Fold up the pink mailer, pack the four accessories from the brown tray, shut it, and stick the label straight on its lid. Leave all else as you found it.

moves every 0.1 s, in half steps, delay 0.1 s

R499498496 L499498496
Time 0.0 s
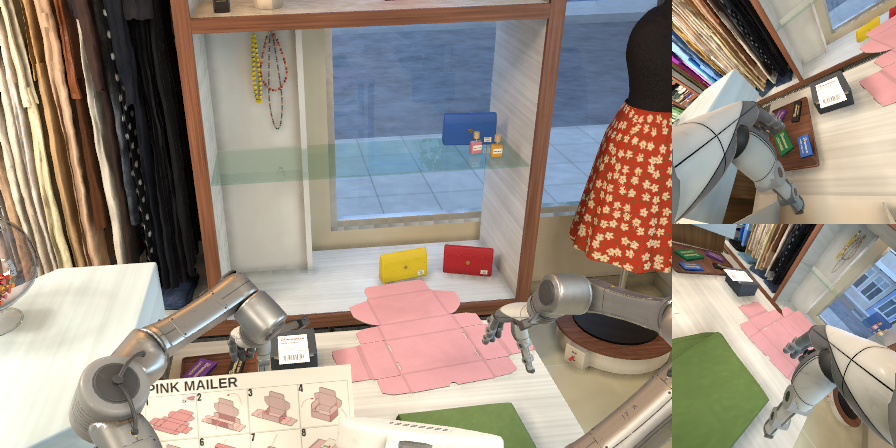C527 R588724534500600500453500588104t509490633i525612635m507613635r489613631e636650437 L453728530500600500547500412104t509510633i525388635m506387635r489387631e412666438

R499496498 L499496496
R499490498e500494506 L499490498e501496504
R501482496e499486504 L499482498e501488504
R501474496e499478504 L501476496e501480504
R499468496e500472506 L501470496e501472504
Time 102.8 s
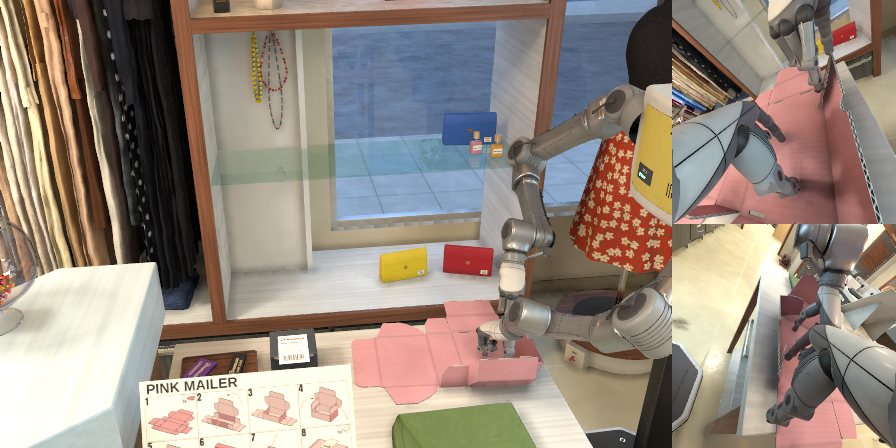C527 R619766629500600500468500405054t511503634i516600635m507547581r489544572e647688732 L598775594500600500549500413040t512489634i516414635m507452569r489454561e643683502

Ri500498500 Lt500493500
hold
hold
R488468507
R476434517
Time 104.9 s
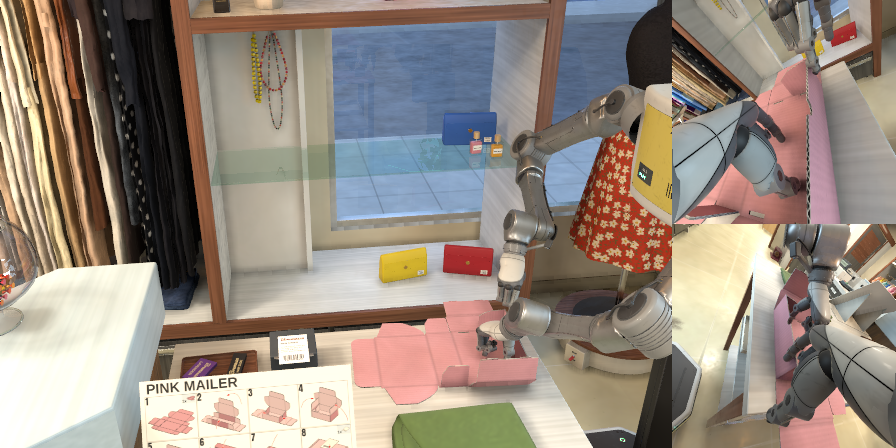C527 R619763635500600500461500408053t511503634i518597636m507547581r489544572e652685738 L598775594500600500549501413040t512489634i516414635m507452571r489455563e643683502

R497494499i498498500 Lt501490500i501508500m500500499r500500499
R503470509t500504500i498495497 Lt501489499m500500498r500499498
R509446520t502507497i499492493 Lt501490500m500500497
R498438524498504501500t502510493i500490490 Lt500491500i500507500
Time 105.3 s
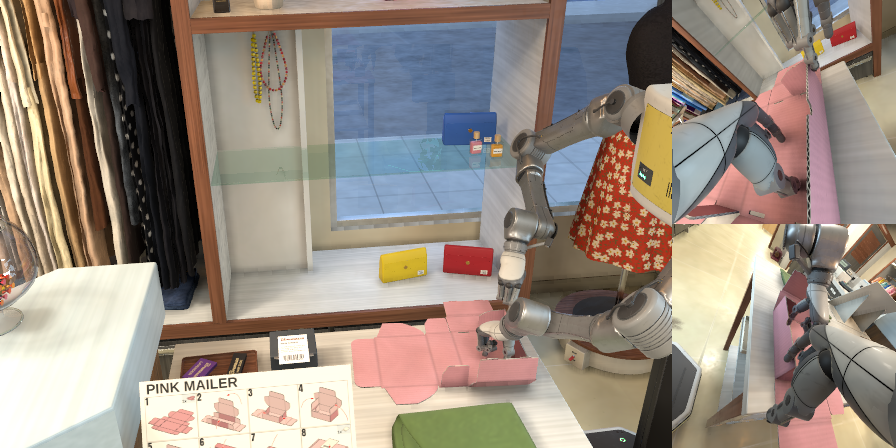C527 R619760636500600500461500408051t511504634i516594635m507547581r489544572e652683739 L598775594500600500549500413040t512489634i516414635m507452570r489454562e643683502

R473444520496506501500t502510490i500491491 Lt500493500i500505500
R439462514496506501500t502509491i500491495 Lt500495500i500503500m500500501
R414480508494508502500t502509494i500496498 Lt500496500i500502500m500500502r500501501
R401492504492508503500t502508498i501496500e461476491 Lt500496500m500501503r500501503
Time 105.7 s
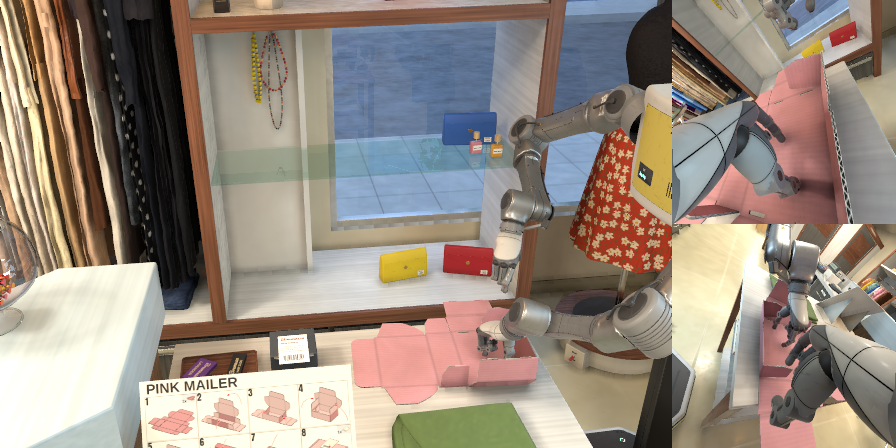C527 R613749641498600498458498409031t514517624i516581624m507547581r489544572e650674744 L598775594499600500549501413040t512489634i516414635m507452568r489454561e643683501

R402500506492508503500t499499503i500497499m500500499r500500499 Lt500496500i500501500m500501503r500501503
R405512507493508505500t499507502i502487496m500500497r500500497 Lt500496500m500501503r500501503
R407522508491506505500t499496499i500499500m500500499r500499500 Li500501501
R408530510491504505500t500500497m500500501r500500501 Lt500495501i500502501
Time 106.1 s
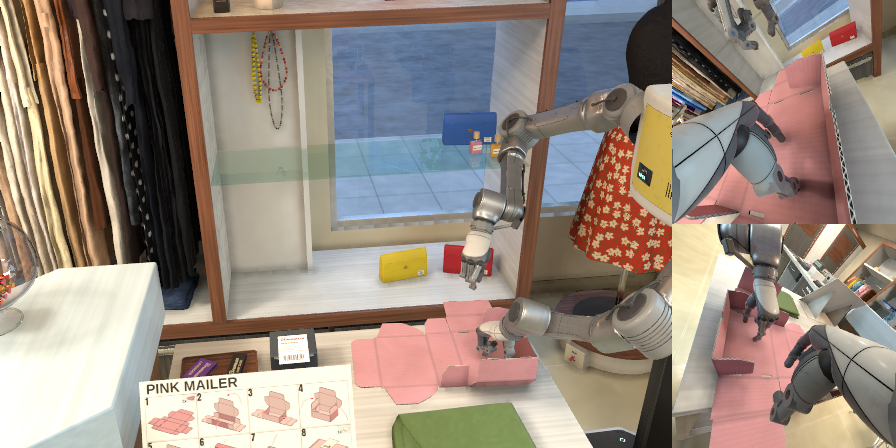C527 R592749642496600493452492412023t515522625i518574622m507547579r489544570e642670741 L598775594500600500549500413040t512490633i516414634m507453572r489455564e643683501

R410538509492506507500t500498498
R412542509492506507500t500503499i500499500
R419548510493504505500t501513498i502488497m500500498r500500498 Lt500494500i500504500r500500499
R441566507495502504500t500501500i500500501m500500501r500499500 Lt501491500i501507500m500499498r500499498
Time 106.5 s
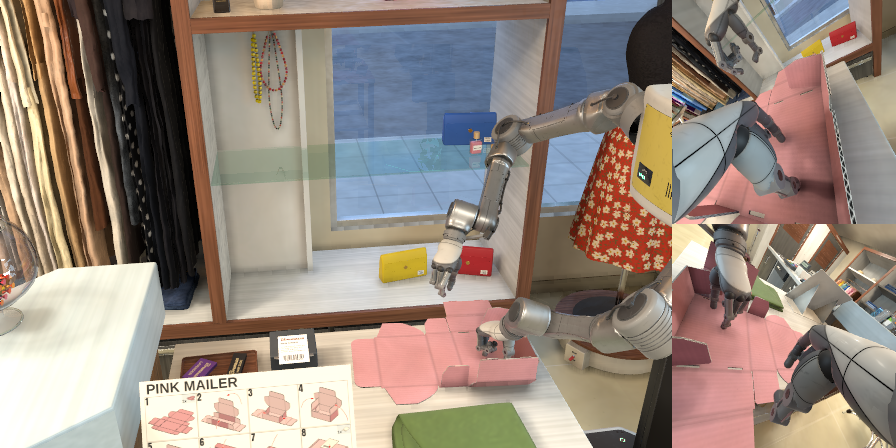C527 R572757644492599486450484415023t515522622i517576623m507547580r489544571e635672735 L598775594500600500549500413039t512489634i516414635m507453573r489455565e643683501

R467578501t500500501i499504501m500500501r500500501 Lt501489500i501508500m500500497r500499497
R489554500t499496501m500500501r500500501 Lt501489500m500500497r500499497
R499518498501502502500 Lt500491500i500506500m500499497
Lt500492500r500499498
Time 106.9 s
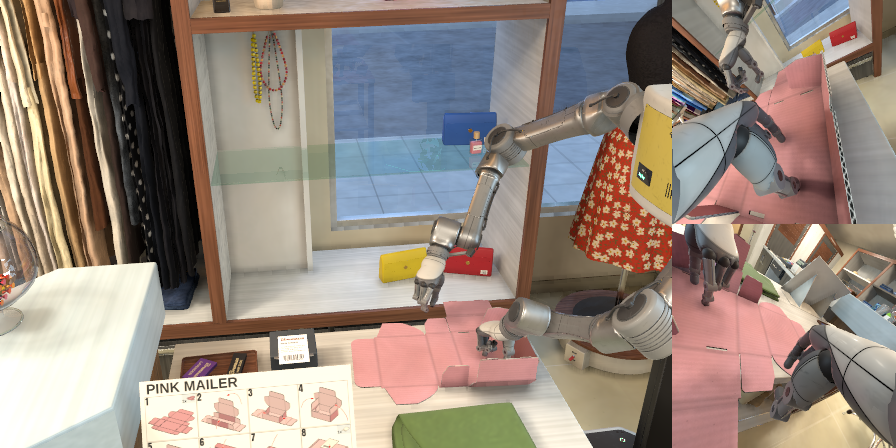C527 R562770645491598483449481416020t516525622i517576624m507547580r489543572e629676726 L598775594500600500549500413040t512490634i516415635m507453570r489454562e644683501

Lt500493500i500505500
R502506499 Lt500493500i500504500r499500500
R504530499 Lt500494500m500500501r500501501
R505550496 Lt500494500i500503500m500501502r500501502
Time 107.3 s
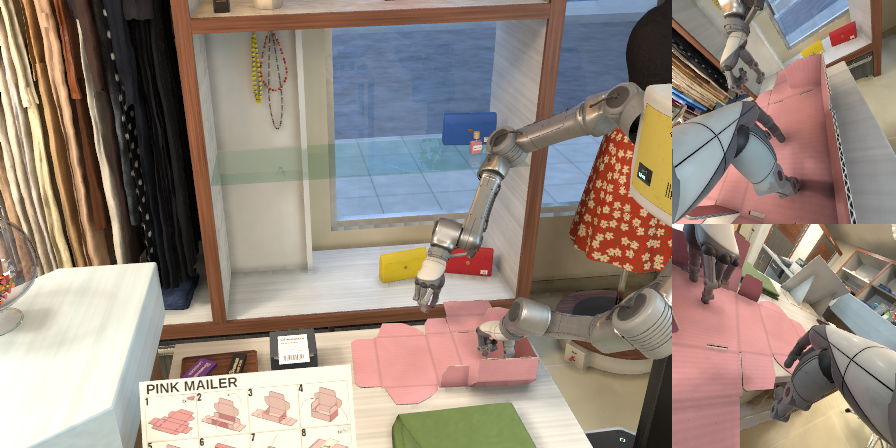C527 R563770645490598484449481416020t515525622i517576623m507547580r489543571e630678726 L598775594500600500549500413040t512490634i516415635m507452568r489454561e643683501

R502542493 Lt500494500
R500522489 Lt500494500m500500502r500500502
R501510485
R501502480
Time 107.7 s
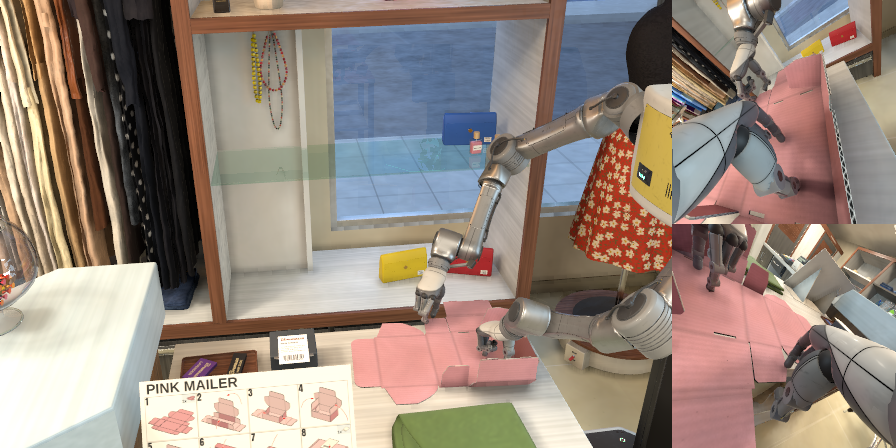C527 R563779644490598484449481416020t515525622i517576623m507547580r489543571e631683722 L598775594500600500549500413040t512489634i516414635m507452571r489455563e643683501

R502498482
R502496487
R500492489
R501488491
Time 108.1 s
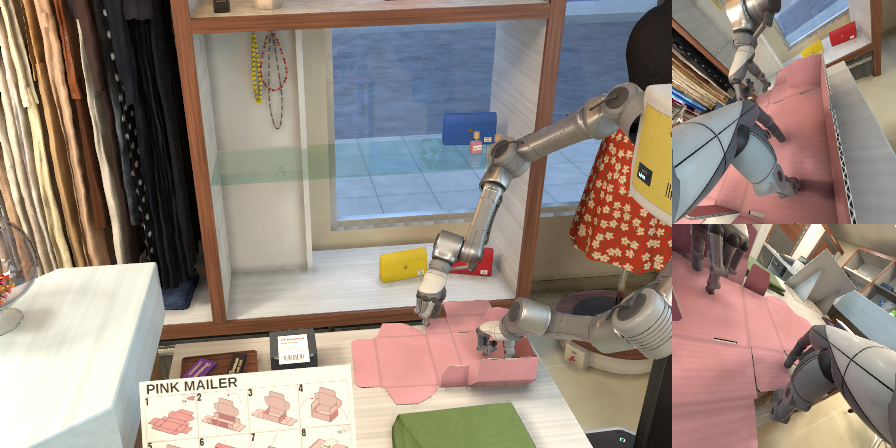C527 R563779641490598484449481416022t515523622i517576623m507547580r489543571e631684721 L598775594500600500549500413040t512490633i516414634m507452571r489454563e643683501

R501484491502498499500t501504499
R500482489506498498500
R500480487505496496500t501506499
R501478485503496497500
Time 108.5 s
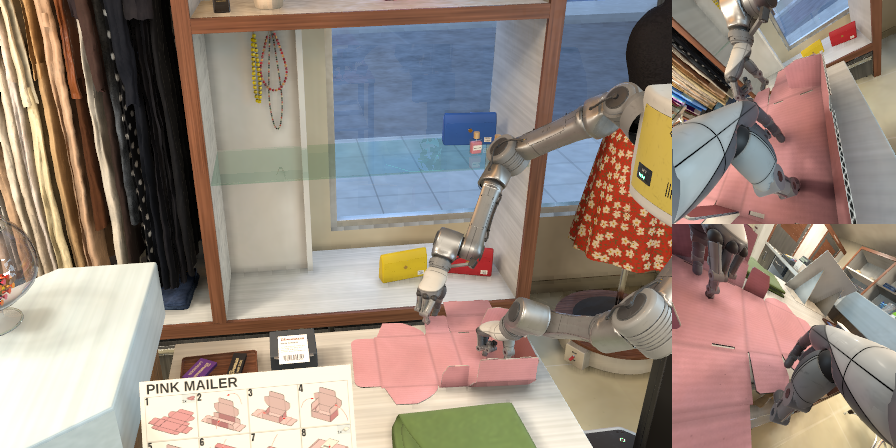C527 R563776640491599486450483415024t515522622i517576623m507547580r489543571e630682722 L598775594500600500549500413040t512490633i516415634m507452571r489454564e643683501

R500472483502494499500t501507499
R503468480498490501500t501508499
R504466475494486502500
R504466469492482503500t501508499
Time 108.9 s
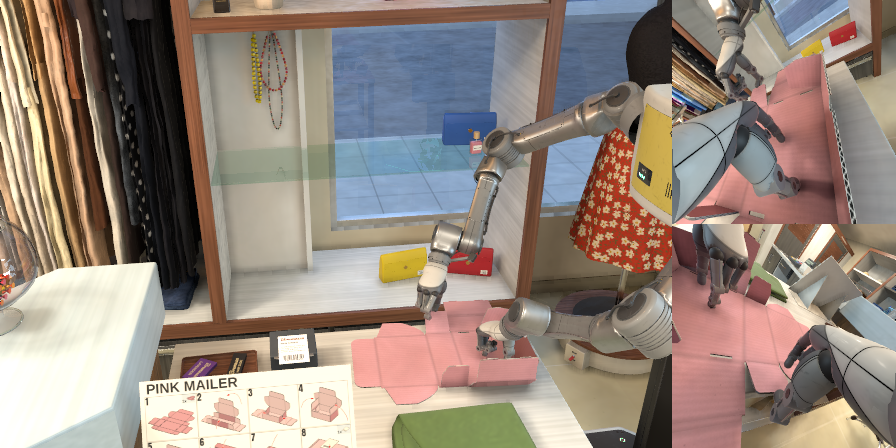C527 R564770638492599486454484413023t515522622i517576623m507547580r489543571e626676722 L598775594500600500549500413040t512490633i516414634m507452571r489454564e643683501

R505470462490482502500t501508499
R504474458490480502500t501508500
R505482454492478503500
R503488454494480502500
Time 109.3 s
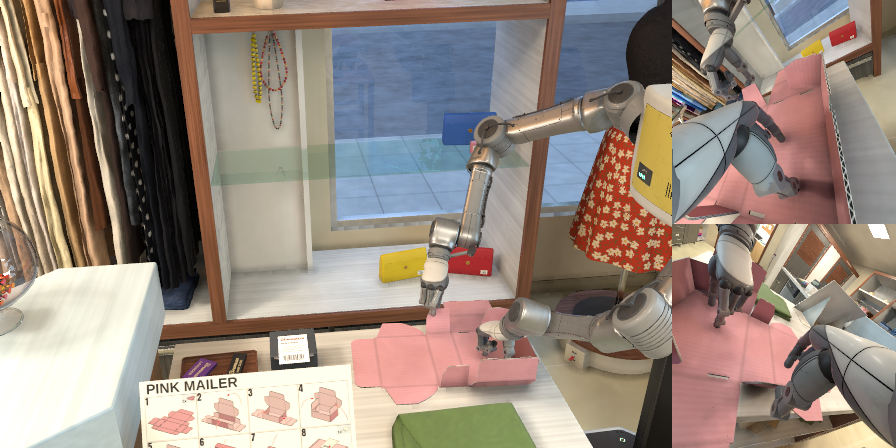C527 R565763631492597479467478408017t516529621i517576623m507547580r489543571e617666719 L598775594500600500549500413040t512490633i516414634m507452571r489454564e643683501

R501502457494486500500t500501500
R500516460494492500500t500499500
R501524457494498500500t500498500 Lt500495501
R500528453494500502500t499497500
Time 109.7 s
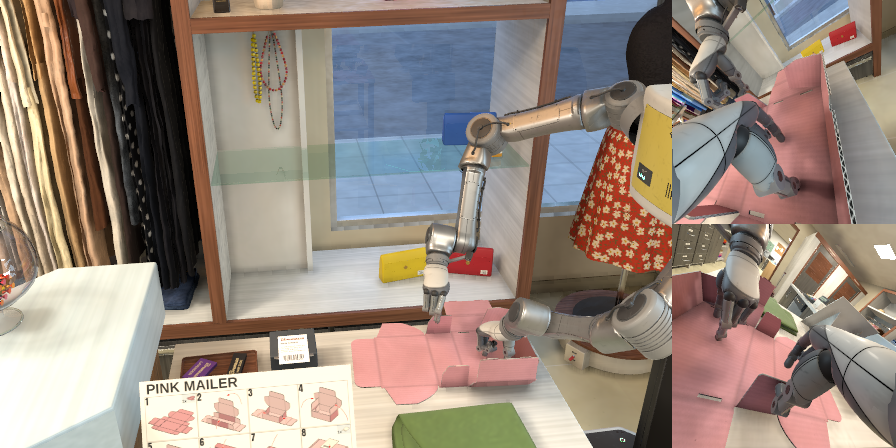C527 R565764622494596474478473406015t516530622i517576623m507547580r489543571e610662709 L598775594500600500549500413040t512489633i516414634m507452571r489454564e643683501

R501532457496500501500t499497500 Li500503501m500501501
R501532461t499497501 Lt500492500i500506501
R502532470498500501500 Lt501488499i501509500m500500499r500500499
R501528478t500498500 Lt501488499i501509499m500499497r500499498
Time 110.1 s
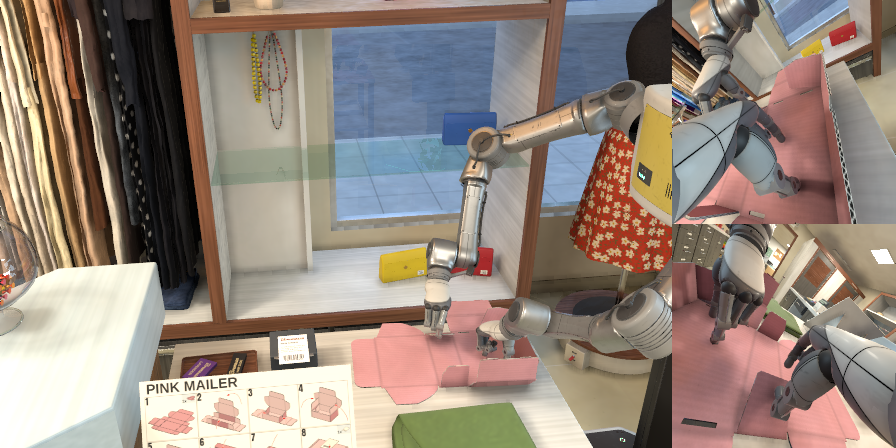C527 R565770612494595471478470407019t516526622i517576623m507547580r489543571e610670701 L598775594500600500549500413040t512489634i516415635m507453572r489454564e643683501

R500518489t500499500 Lt501489500
Rt500499500 Lt500491500i500507500m500499498r500499498
Lt500494500i500505500m500500499r500500499
Lt500495500i500503500m500500501r500501501
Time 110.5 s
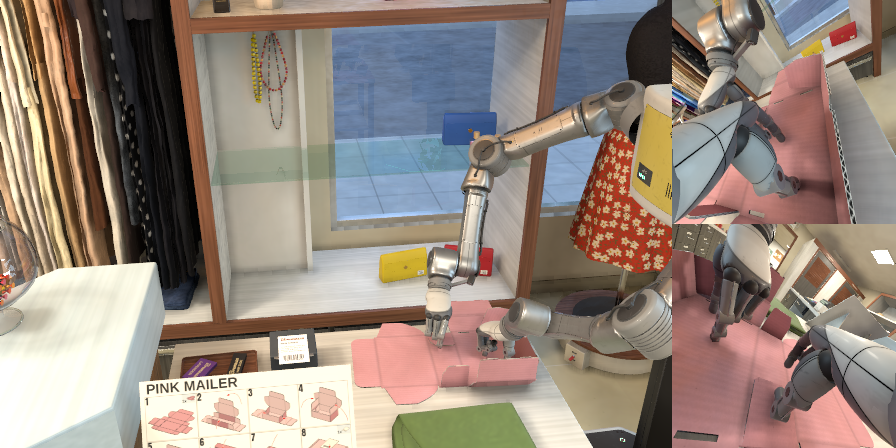C527 R565774609493595470478469407020t515525622i517576623m507547580r489543571e610674698 L598775594500600500549500413040t512489634i516414635m507452569r489453561e643683501

R499498503 Lt500496500i500502500m500501502r500501502
R499476520504500499500 Li500502501m500501503r500501503
R499456539508500497500 Lm500501503
R499460549514498493500 Li500502501r500501502
